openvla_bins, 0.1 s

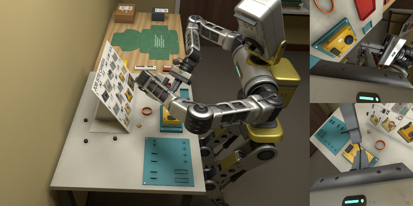R 80 -50 1260, -51 86 7, -74 -47 48, 2. L 54 -53 1217, 44 19 88, 50 -86 -7, 20. Base. Camera 942, 4 -74 -67

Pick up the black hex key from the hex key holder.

128 128 128 128 128 128 0 130 129 133 128 128 128 46 128 128 128
